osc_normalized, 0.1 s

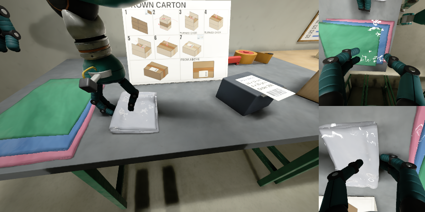R 451 72 18, 0 -9 -100, 9 99 -9, 39, tips 0 -29 146, 12 27 146, -12 27 146. L 423 247 190, 0 1 -100, -100 0 0, 55, tips 0 37 145, 12 -35 146, -12 -36 146. Base. Head -7 40. Camera 192 -11 235, 76 -9 -65, -12 -99 0

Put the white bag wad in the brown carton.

[0.002, 0.000, 0.001, 0.006, -0.001, 0.000, 0.37, 0.000, 0.016, 0.000, 0.000, -0.013, 0.000, 0.000, -0.012, 0.000, 0.000, 0.000, 0.000, 0.000, 0.000, 0.000, 0.12, 0.000, 0.000, 0.000, 0.000, 0.000, 0.000, 0.000, 0.000, 0.000, 0.000, 0.000, 0.000, 0.000, 0.000]
